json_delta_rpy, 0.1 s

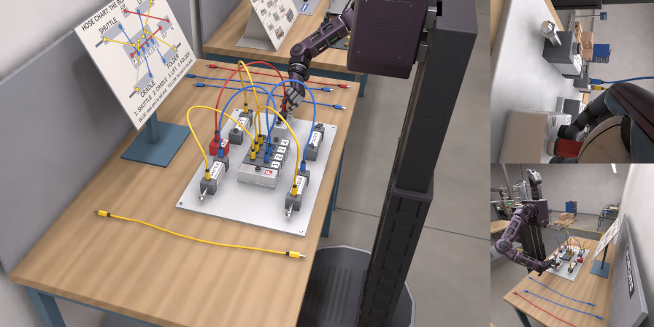R 323 -183 934, 47 56 -68, -70 71 10, 13, tips 14 22 104, 13 57 105, 6 36 60, -9 34 53, -18 33 50. Base. Camera 22 1184 1839, 24 -73 -64, -95 -31 -1

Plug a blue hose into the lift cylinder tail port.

{"arm": {"position": {"x": -2.7, "y": -3.0, "z": 5.3}, "grip": 0.15, "thumb": {"thumb_x": -0.5, "thumb_y": 1.1, "thumb_z": -0.6}, "middle": {"middle_x": 0.0, "middle_y": 0.0, "middle_z": 0.9}, "ring": {"ring_x": 0.0, "ring_y": 0.1, "ring_z": 1.5}}}
